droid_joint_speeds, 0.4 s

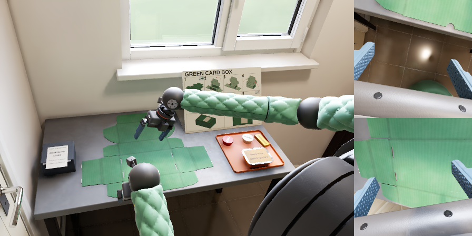R joints 48 23 -67 82 57 -64 57, 833 33 127, 17 37 -91, -7 -92 -39, 110. L joints -7 8 -9 119 8 -87 -2, 601 190 108, 39 -10 -92, -26 -97 0, 110. Torso joints 926. Base. Camera 60 447 926, 64 -45 -62, -51 -85 9

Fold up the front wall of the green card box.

[0.03, -0.05, 0.00, -0.08, 0.24, -0.17, 0.22, 0.00, 0.00, 0.00, 0.00, 0.00, 0.00, 0.00, 0.00, 0.00, 0.002, 0.000, 0.000, 0.000]
